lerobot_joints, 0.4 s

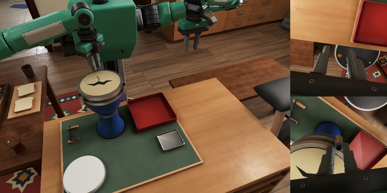R joints 103 30 -75 123 -69 100 -133, 394 -51 299, 0 0 -100, -76 65 0, 16. L joints 130 68 -101 122 -64 105 -121, 422 350 334, 0 1 -100, 7 -100 -1, 32. Torso joints 562. Base. Camera 1113 7 753, -72 14 -68, 23 97 -4
{"right_j1.pos": 103.1, "right_j2.pos": 29.8, "right_j3.pos": -75.3, "right_j4.pos": 123.4, "right_j5.pos": -68.7, "right_j6.pos": 99.9, "right_j7.pos": -132.5, "right_grip.pos": 15, "left_j1.pos": 129.9, "left_j2.pos": 67.9, "left_j3.pos": -101.2, "left_j4.pos": 121.5, "left_j5.pos": -64.1, "left_j6.pos": 105.1, "left_j7.pos": -120.7, "left_grip.pos": 29, "t1.pos": 562.3, "forward.pos": 0.0, "left.pos": 0.0, "turn_left.pos": 0.0}

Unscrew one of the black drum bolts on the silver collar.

{"right_j1.pos": 103.5, "right_j2.pos": 29.7, "right_j3.pos": -75.7, "right_j4.pos": 123.3, "right_j5.pos": -68.5, "right_j6.pos": 99.6, "right_j7.pos": -128.9, "right_grip.pos": 15, "left_j1.pos": 129.9, "left_j2.pos": 67.9, "left_j3.pos": -101.2, "left_j4.pos": 121.5, "left_j5.pos": -64.1, "left_j6.pos": 105.1, "left_j7.pos": -120.7, "left_grip.pos": 29, "t1.pos": 562.2, "forward.pos": 0.1, "left.pos": -0.1, "turn_left.pos": 0.0}
